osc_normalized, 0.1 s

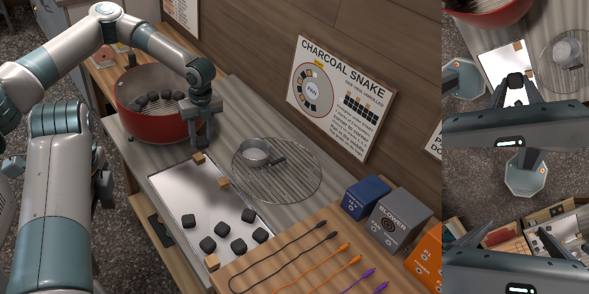R 379 -81 442, 0 0 -100, 0 100 0, 128. L 547 424 206, 1 -1 -100, 93 38 0, 43. Base. Camera 579 -453 1034, 3 72 -70, 100 -1 3

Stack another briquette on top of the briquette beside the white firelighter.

[0.002, 0.001, -0.001, 0.000, 0.000, 0.000, -1.00, -0.020, 0.140, 0.043, 0.007, 0.005, 0.076, 0.46, 0.004, 0.002, -0.001]
